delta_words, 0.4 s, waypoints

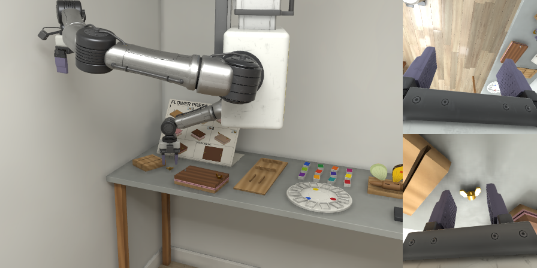R -140 733 1865, 0 100 0, 99 0 12, 48. L -421 213 1388, -3 100 7, 40 -5 92, 94. Base. Camera 774, 0 30 95, 100 -1 0

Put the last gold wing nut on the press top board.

R left 1 down 27 near 2 ccw 1 L right 0 B500500500
